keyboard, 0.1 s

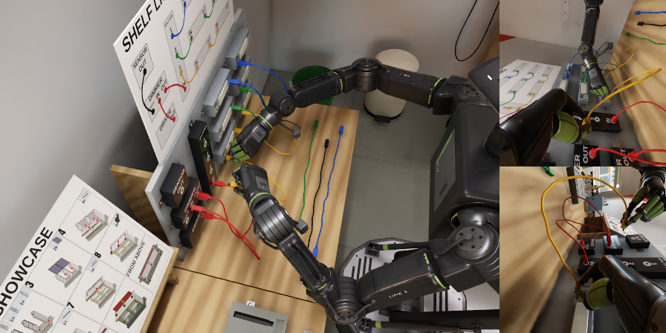R -99 968 760, -73 68 4, -20 -17 -96, 0, tips 17 37 124, 16 58 126, 6 45 63, -10 43 56, -22 41 51. L -70 844 571, -62 68 40, -24 32 -92, 1, tips 16 -35 124, 16 -57 126, 7 -45 62, -10 -43 55, -22 -42 51. Base. Camera 1066, -4 80 60, 100 5 0

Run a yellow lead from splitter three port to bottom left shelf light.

R> a2 f1 w2 q1 L> x1
